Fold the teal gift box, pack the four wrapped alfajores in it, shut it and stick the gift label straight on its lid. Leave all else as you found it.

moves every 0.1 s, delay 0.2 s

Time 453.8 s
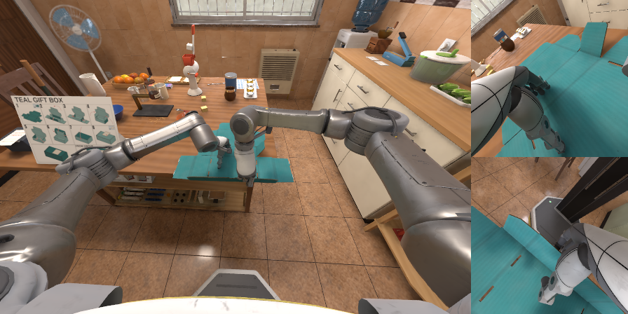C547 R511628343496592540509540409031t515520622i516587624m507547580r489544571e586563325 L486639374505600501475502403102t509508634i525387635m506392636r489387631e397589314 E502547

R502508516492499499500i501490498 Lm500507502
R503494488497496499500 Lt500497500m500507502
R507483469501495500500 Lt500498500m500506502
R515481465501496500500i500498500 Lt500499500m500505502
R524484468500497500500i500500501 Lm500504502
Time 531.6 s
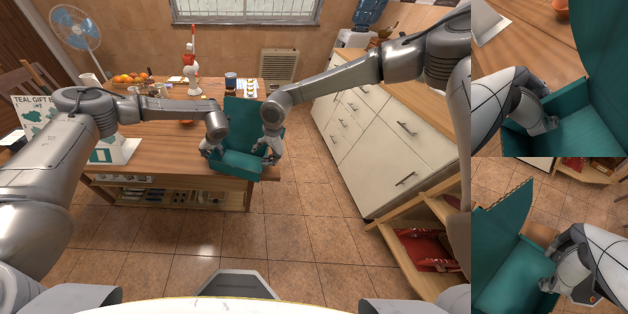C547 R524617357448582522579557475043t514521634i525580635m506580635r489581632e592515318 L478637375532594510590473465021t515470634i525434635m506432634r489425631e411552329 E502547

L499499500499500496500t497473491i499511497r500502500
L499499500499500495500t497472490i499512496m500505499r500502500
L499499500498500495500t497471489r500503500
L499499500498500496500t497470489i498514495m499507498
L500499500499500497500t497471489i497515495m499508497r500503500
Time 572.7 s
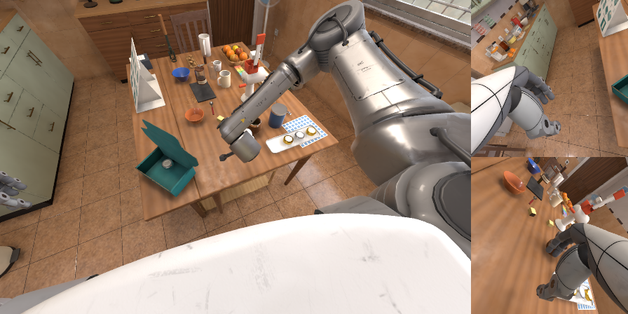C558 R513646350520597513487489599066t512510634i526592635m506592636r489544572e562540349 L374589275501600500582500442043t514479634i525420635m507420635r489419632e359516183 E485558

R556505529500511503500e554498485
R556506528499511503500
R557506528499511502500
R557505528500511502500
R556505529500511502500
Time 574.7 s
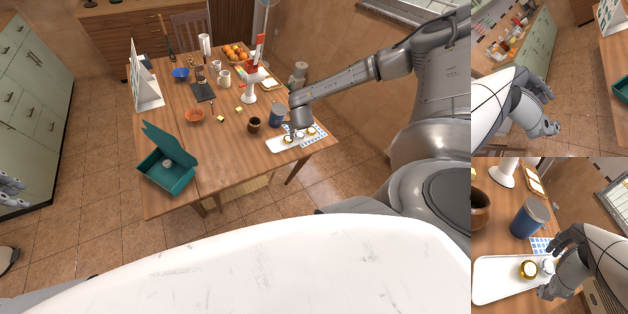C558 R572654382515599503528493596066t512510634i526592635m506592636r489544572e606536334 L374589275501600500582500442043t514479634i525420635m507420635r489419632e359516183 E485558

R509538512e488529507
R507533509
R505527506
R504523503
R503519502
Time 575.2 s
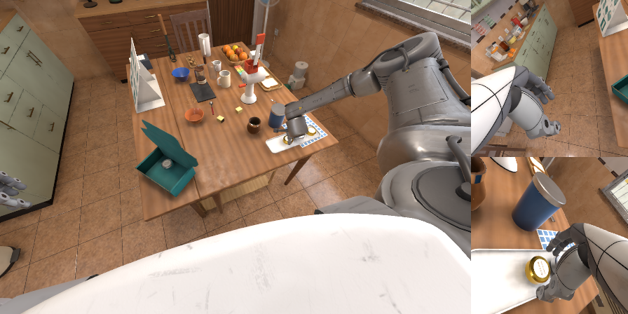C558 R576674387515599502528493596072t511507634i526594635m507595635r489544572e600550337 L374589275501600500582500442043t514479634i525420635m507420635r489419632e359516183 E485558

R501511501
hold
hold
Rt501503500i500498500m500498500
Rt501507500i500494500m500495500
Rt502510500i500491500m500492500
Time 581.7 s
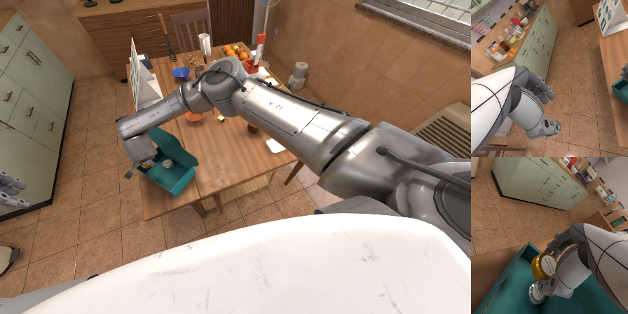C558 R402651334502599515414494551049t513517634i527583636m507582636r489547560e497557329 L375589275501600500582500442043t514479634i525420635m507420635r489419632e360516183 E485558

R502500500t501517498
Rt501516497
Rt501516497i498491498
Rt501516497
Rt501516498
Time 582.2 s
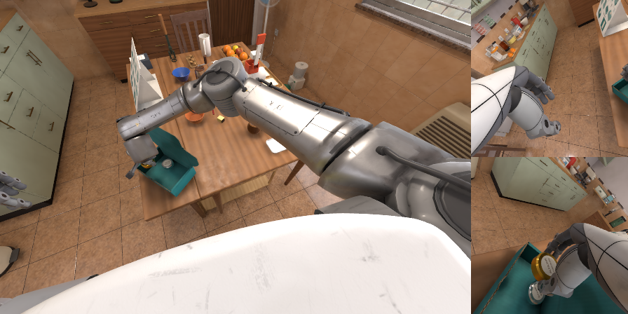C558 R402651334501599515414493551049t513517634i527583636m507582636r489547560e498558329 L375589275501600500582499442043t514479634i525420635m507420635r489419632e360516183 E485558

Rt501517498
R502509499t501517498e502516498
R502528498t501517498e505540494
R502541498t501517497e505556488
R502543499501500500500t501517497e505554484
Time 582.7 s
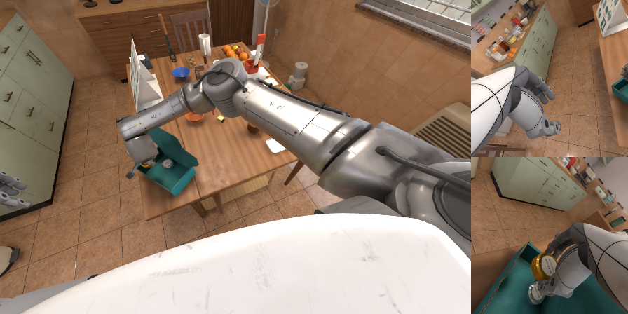C558 R402653334501599515414493551049t513517634i526583635m507582635r489547560e498560329 L375589275501600500582500442043t514479634i525420635m507420635r489419632e360516184 E485558

R502540499t501517497e504548481
R501535498t501517498e504543480
R502528499t501517498e502533482
R502521500t501517498e499520486
R502513500t501517497
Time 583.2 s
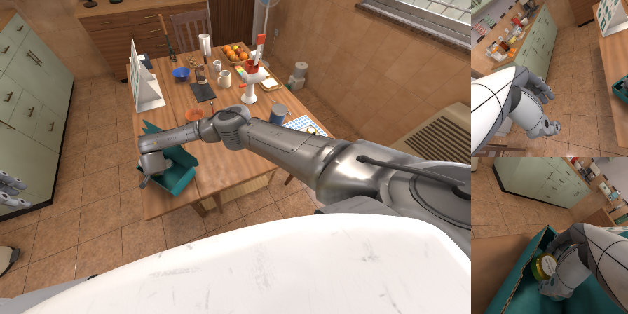C558 R402673334502599515414494551049t513517634i526583635m507582635r489547560e501586321 L375590275501600500582500442043t514479634i525420635m507420635r489419632e359516183 E485558

Rt501517497
R501500499t501517497
Rt501516498
Rt501516498
Rt500508499i500496499m500496499
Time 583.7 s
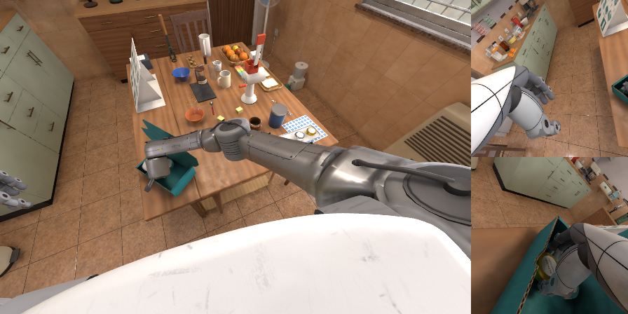C558 R402681334502599516414493551049t513517634i526583635m507582635r489547560e501591318 L375590275501600500582500442043t514479634i525420635m507420635r489419632e359516184 E485558

Rt500500499i500499500m500499500
Rt500499500i500501500m500501500
hold
Rt500500501i500501500m500501500
Rt500499500i500501500m500501500
Rt499495500i500505500m500505500
Rt499491499i499508500m500510499r500498505
R501499500500500500500t499491500m500508500
Rt499492500i500503500m500503500r500499506
R502499499r500499506
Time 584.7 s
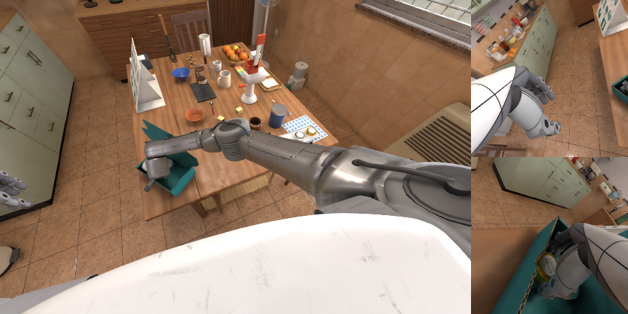C558 R402681334502599516414493551061t512512634i526590635m507590635r489546562e501591318 L375590275501600500582500442043t514479634i525420635m507420635r489419632e359516184 E485558

R502499499i500499500m500499500
Rt500499500r500499503
Rt500501500
Rr500499501
Rt500502500
R501490499t500503500
R501473499t501503500
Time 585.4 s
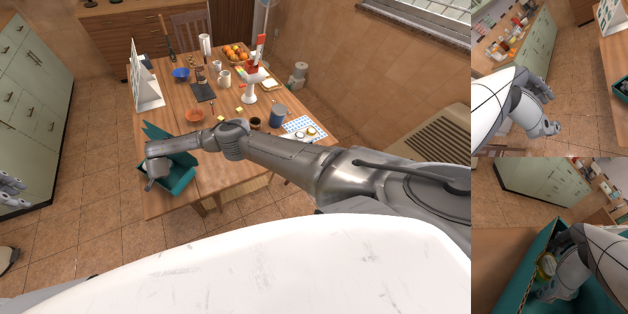C558 R402681334502599516414493551071t511506634i526592635m507593635r489544571e501591318 L375590275501600500582500442043t514479634i525420635m507420635r489419632e359516184 E485558

R501459499t500503500
R501452500
R507452496500501500500e508477519
R516456490500503499500e513480519
R530466482500506498500e518485518
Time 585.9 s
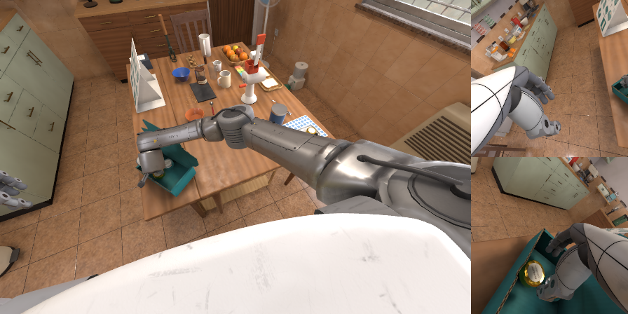C558 R402666334501599516414493551067t512509634i526592635m507593635r489543571e504583325 L375590275501600500582500442043t514479634i525420635m507420635r489419632e359516184 E485558

R546478473500509497500e523492516
R556487467500510497500
R560491465501511497500
R560492465501511496500
R560492465500511496500e515506504
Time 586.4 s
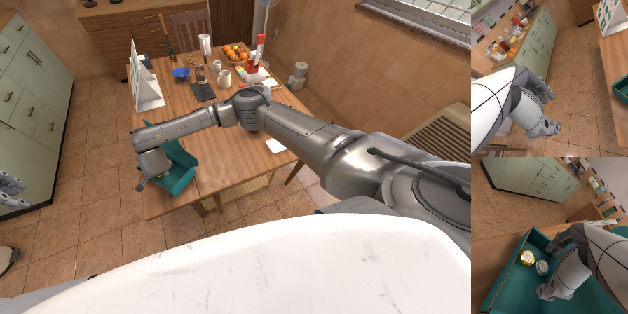C558 R421650323504599516421494561066t512510634i525592635m507593635r489543571e516576335 L375589275501600500582499442043t514479634i525420635m507420635r489419632e359516183 E485558

R560492465500512496500e511504503
R560492465501512496500e496487503
R558492469501511496500e484470504
R557492478501511495500e482466503
R554493491501512495500e488467504
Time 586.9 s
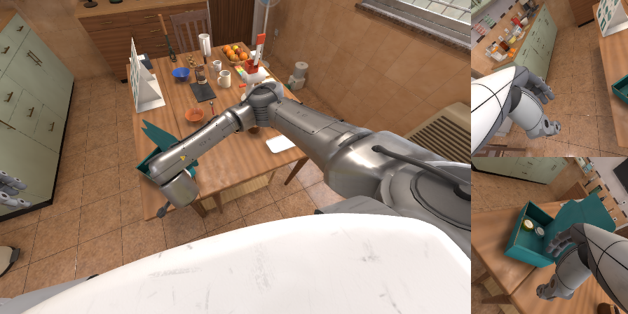C558 R452646305511598516435495576066t512510634i525592635m507593635r489543571e523575339 L375589275501600500582500442043t514479634i525420635m507420635r489419632e359516183 E485558

R551495505501512496500e498467507
R547496521500512496500e507460510
R543497536500512496500e516456511
R541498546501512496500e532464514
R541499551501511496500e546472515
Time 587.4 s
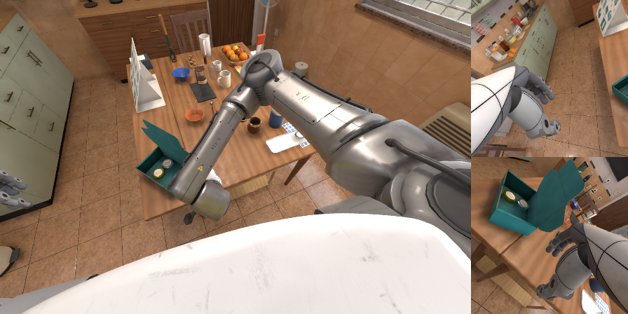C558 R480643304518597514451497587066t512510634i525592635m507593635r489543571e520557343 L375589275501600500582500442043t514479634i525420635m507420635r489419632e359516184 E485558

R542500552501511497500
R544501550501511498500
R546503545501511497500
R549504541501511497500
R551504538501510498500
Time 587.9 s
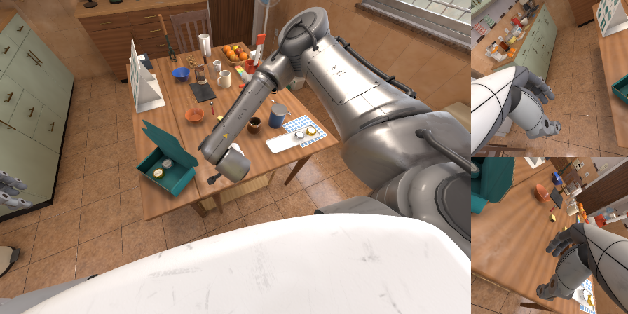C558 R502644330526596510470498595066t512510634i525592635m507593635r489543571e544542349 L374590275501600500582500442043t514479634i525420635m507420635r489419632e359516183 E485558

R552504537501510498500
R553505537502510498500e552497493
R553505536502510498500
R553505535501510498500
R553505535501510498500
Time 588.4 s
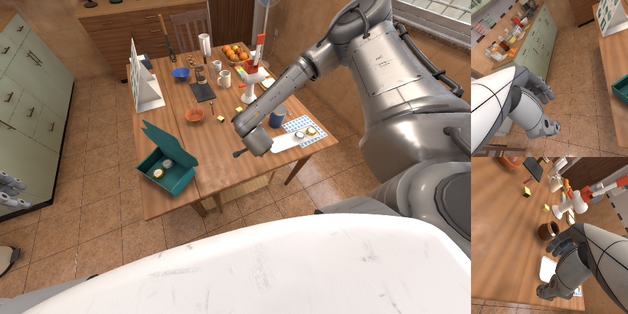C558 R529646351532595506489497599066t512510634i525592635m507593635r489543571e571537348 L374590275501600500582500442043t514479634i525420635m507420635r489419632e359516183 E485558

R553506536501510498500
R552505536502510498500
R553505536502511498500
R553505536501511498500
R553505536501510498500
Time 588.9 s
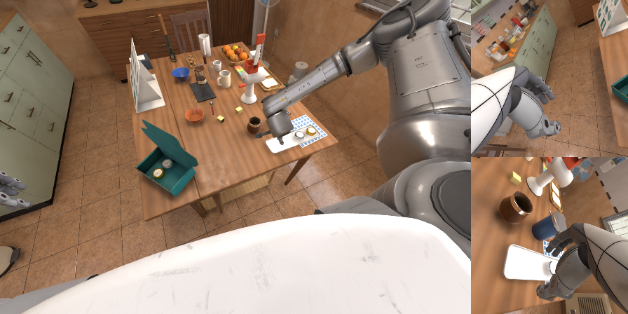C558 R557650371536593501508496600066t512510634i525592635m507593635r489543571e591534342 L374589275501600500582500442043t514479634i525420635m507420635r489419632e359516183 E485558

R553505536502510498500
R541503527502507498500
R520501513501503499500
R504499502
hold
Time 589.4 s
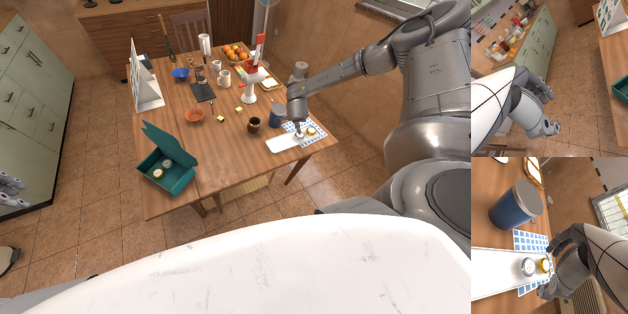C558 R584653389539592495526494596066t512510634i525592635m507593635r489543571e599536337 L374589275501600500582500442043t514479634i525420635m507420635r489419632e359516183 E485558

hold
hold
hold
R499500499
hold
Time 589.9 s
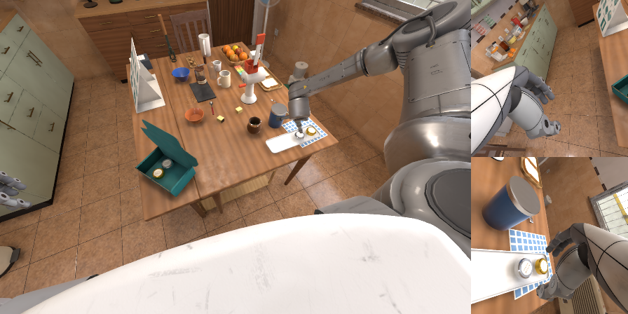C558 R585652390540592495526493596066t512510634i525592635m507593635r489543571e600536338 L374589275501600500582500442043t514479634i525420635m507420635r489419632e359516183 E485558

hold
hold
R508516503t500497500i500503500m500502500
R516533508e491524506
R519541510
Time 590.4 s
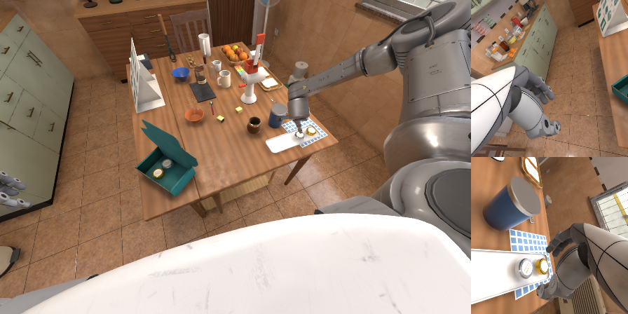C558 R585653390540592495526493596066t512510634i525592635m507593635r489543571e600537338 L374589275501600500582500442043t514479634i525420635m507420635r489419632e359516183 E485558

R517539510
R514535508
R510529505
R506523503
R504519501
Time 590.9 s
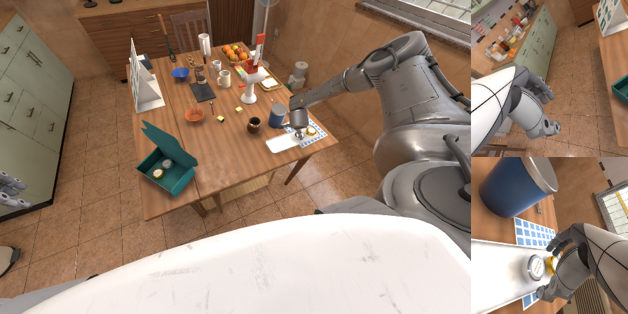C558 R593672395540592495527494596071t511507634i525595635m507594635r489543571e595552340 L374589275501600500582500442043t514479634i525420635m507420635r489419632e359516183 E485558

R502511500
hold
hold
hold
hold
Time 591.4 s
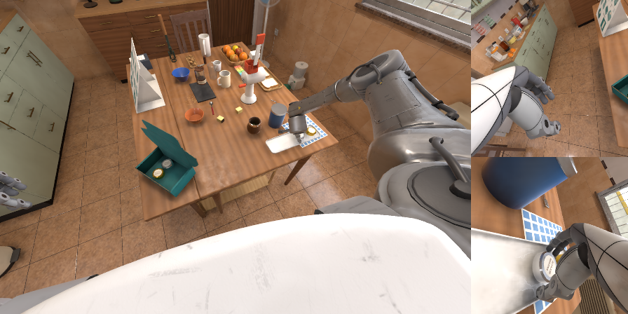C558 R595681396540592495526494596071t511507634i526595635m507594635r489543571e593559340 L374589275501600500582500442043t514479634i525420635m507420635r489419632e359516183 E485558

hold
R501499499
hold
R501499499
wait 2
Rt501504500i500496500m500496500
Rt501508500i500492500m500493500
Rt502510500i500490500m500490500
Rt502511500i500490500m500490500
Rt500500501i500499500m500499500
Rt500505500i500498500m500499499r500500499
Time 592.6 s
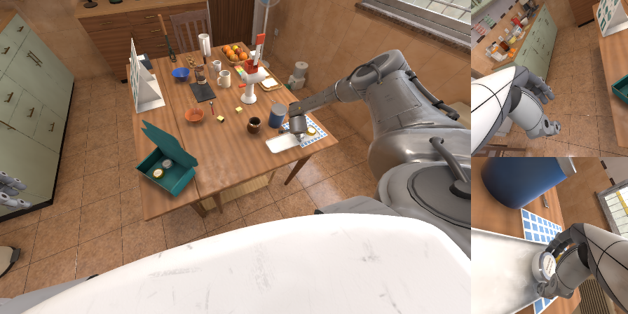C558 R595681396540592495526493596056t513515634i525587635m507587636r489543571e593559340 L374589275501600500582500442043t514479634i525420635m507420635r489419632e359516183 E485558

Rt501512498i499496499m500497498r500500497
Rt501515497i499493499m500494498r500500497
Rt500513498r500500497
Rt500514498i499490499m500491499r500500497
Rt500514498r500500497
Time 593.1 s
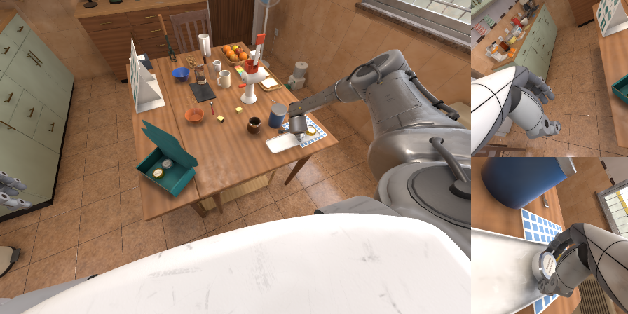C558 R595681396540592495526494596050t513518634i525585635m507585635r489543569e593559340 L374589275501600500582500442043t514479634i525420635m507420635r489419632e359516183 E485558

Rt500515498r500500497
Rt500515498r500501497
Rt500516497r500501497
Rt500516497i500492499
Rt500516497r500501498
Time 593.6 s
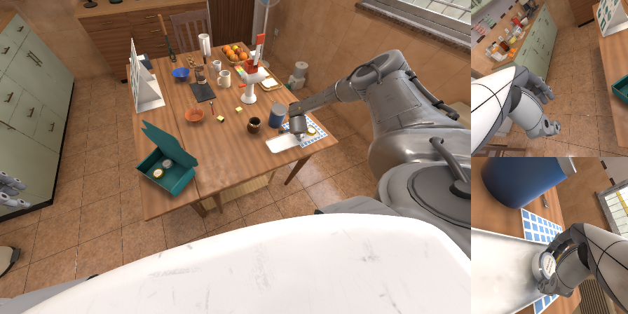C558 R595681396540592495526494596049t513518634i525584635m507583635r489544564e593559340 L374589275501600500582500442043t514479634i525420635m507420635r489419632e359516183 E485558

Rt500516498
Rt500516498r500502499
Rt500516497
R497489498t500516497
R491472495t500516497
R484461490t500515497
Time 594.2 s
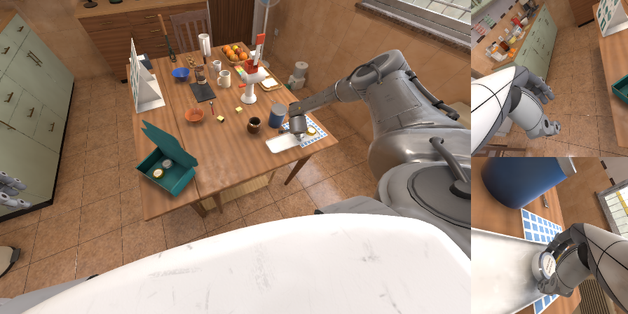C558 R595681396540592495526493596049t513518634i526584635m507583635r489546561e593559340 L374589275501600500582500442043t514479634i525420635m507420635r489419632e359516183 E485558

R478461485500498500500t500515497
R469468478500496500500t500516498
R459476471499493500500t500516498
R451482465499490500500t500516498
R446485461499489500500t500516497
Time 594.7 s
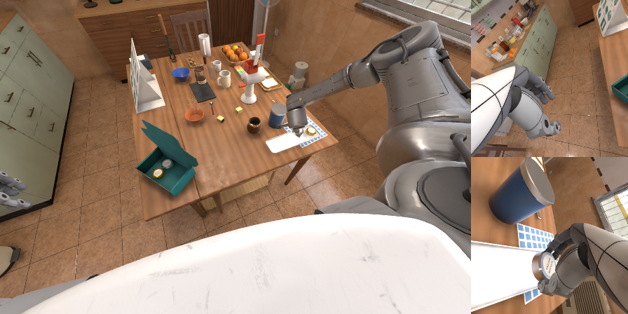C558 R585664390539592498523492597049t513518634i526584635m507583635r489546561e597545340 L374589275501600500582500442043t514479634i525420635m507420635r489419632e359516183 E485558

R444487460499489500500t500516497e473494511
R443488459499488499500t500516497e469498512
R444488459499488499500t500516497e466501512
R443487459500488500500t500516497
R443488458500488500500t500516498
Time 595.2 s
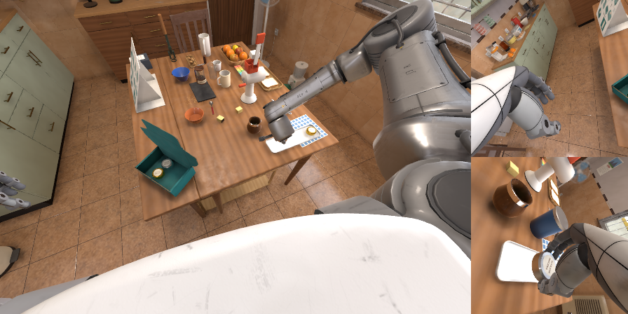C558 R557655371539592505503493600049t513518634i526584635m507583635r489546561e587539343 L374589275501600500582500442043t514479634i525420635m507420635r489419632e359516183 E485558

R444488459499488500500t500515498
R444488459499488500500t500516498
R444488459499489500500t500516497
R446488458499489500500t500516497
R448489457500488500500t500516497
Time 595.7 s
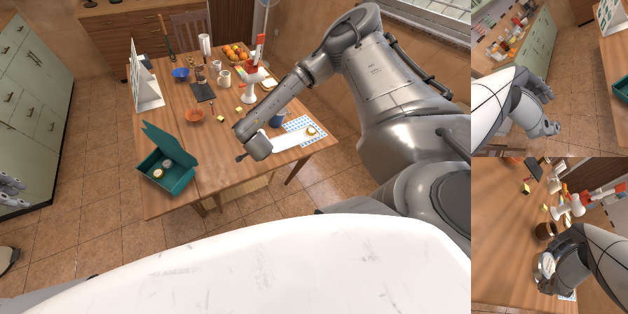C558 R526649350537592514481493598049t513518634i526584635m507583635r489546561e564542349 L374589275501600500582500442043t514479634i525420635m507420635r489419632e359516183 E485558

R451491455500488500500t500516497
R454493451500488500500t500516497e436507490
R457495448499488500500t500516498m500494499e427499482
R460497445500488500500t500516498i498492499e422497474
R462499447500488500500t500515497e433503471
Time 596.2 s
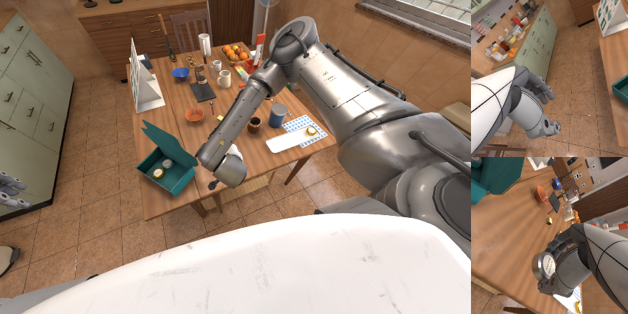C558 R498644326534592522460493591049t513518634i526584635m507583635r489546561e533547347 L374589275501600500582500442043t514479634i525420635m507420635r489419632e359516183 E485558

R463500453500489500500t500515497
R462501466499489500500t500515497
R460503482499488501500t500515497
R457504499499488501500t500515498
R453505514500489501500t500515498e498495500
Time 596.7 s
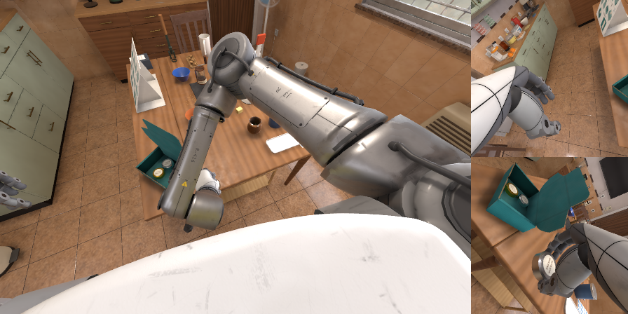C558 R477643302529591529441493581049t513518634i525584635m507583635r489546561e500548333 L375589275501600500582500442043t514479634i525420635m507420635r489419632e359516184 E485558

R452506525500489501500t500515498e506498505
R451506534500489501500t500516497e506495505
R450506538499488501500t500516497e504494504 Le500500501
R450506539499488501500t500516497e504498503
R450506540500488502500t500515498e501503500
